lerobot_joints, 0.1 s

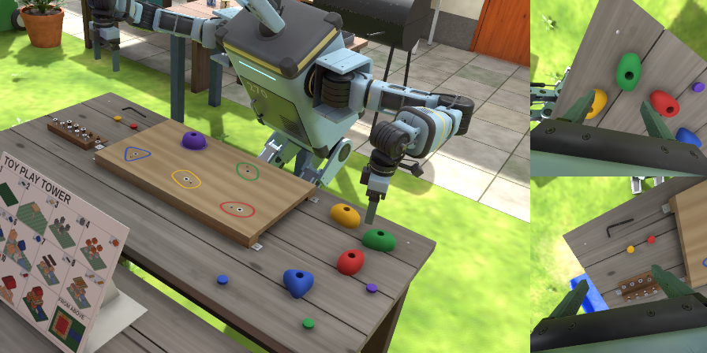R joints 122 64 -64 101 95 -115 38, 480 -393 1001, 0 0 -100, 0 100 0, 110. L joints 115 114 -79 118 95 -93 -55, 279 571 894, 0 -1 -100, 87 50 0, 80. Torso joints 332. Base. Camera 1291 1141 1684, -61 -58 -54, -73 68 9
{"right_j1.pos": 122.0, "right_j2.pos": 64.5, "right_j3.pos": -64.3, "right_j4.pos": 101.4, "right_j5.pos": 95.5, "right_j6.pos": -115.2, "right_j7.pos": 38.2, "right_grip.pos": 100, "left_j1.pos": 115.5, "left_j2.pos": 113.7, "left_j3.pos": -78.7, "left_j4.pos": 118.1, "left_j5.pos": 95.1, "left_j6.pos": -93.4, "left_j7.pos": -55.1, "left_grip.pos": 72, "t1.pos": 331.7, "forward.pos": 0.0, "left.pos": 0.0, "turn_left.pos": 0.0}

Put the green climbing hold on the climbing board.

{"right_j1.pos": 122.1, "right_j2.pos": 64.5, "right_j3.pos": -64.2, "right_j4.pos": 101.4, "right_j5.pos": 95.5, "right_j6.pos": -115.4, "right_j7.pos": 38.2, "right_grip.pos": 100, "left_j1.pos": 115.2, "left_j2.pos": 114.6, "left_j3.pos": -83.8, "left_j4.pos": 113.0, "left_j5.pos": 92.6, "left_j6.pos": -88.8, "left_j7.pos": -61.6, "left_grip.pos": 72, "t1.pos": 330.7, "forward.pos": 0.0, "left.pos": 0.0, "turn_left.pos": 0.0}
